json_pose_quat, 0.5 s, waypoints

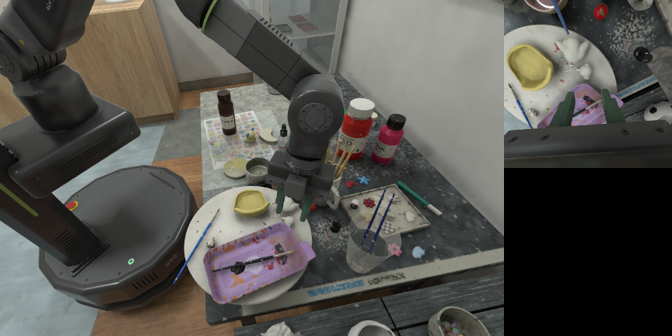R 163 -633 133, -16 4 -99, 24 -97 -7, 39. Camera -100 -757 548, 54 45 -71, 58 -81 -7
{"arm": {"position": [0.163, -0.633, 0.133], "rotation": [0.027, -0.989, -0.122, 0.077], "gripper": 0.039}}

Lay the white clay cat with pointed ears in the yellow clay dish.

{"arm": {"position": [0.177, -0.620, 0.135], "rotation": [-0.001, -0.965, -0.261, 0.003]}}
